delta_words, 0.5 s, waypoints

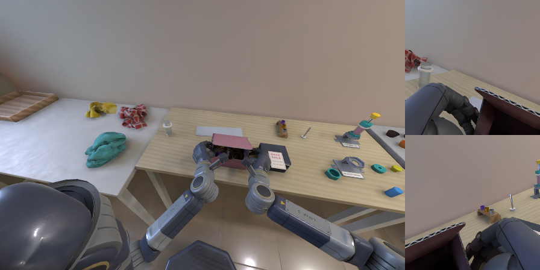R 208 485 375, -24 56 80, 85 -28 44, 7, tips 17 35 124, 24 60 126, 6 54 124, -10 41 59, -21 40 54. L 43 484 405, 49 56 67, 65 28 -71, 8, tips 17 -36 124, 24 -61 126, 6 -55 124, -10 -40 59, -21 -40 54. Base. Camera 579, 0 70 71, 100 0 0

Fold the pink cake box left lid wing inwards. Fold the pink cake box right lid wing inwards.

R left 2 down 4 ccw 1 open 1t498499500i500497499m500502501r500501502l500501501 L right 3 down 5 cw 1 close 1t498500500i500504499m500498501r500499503l500500502 B500500500
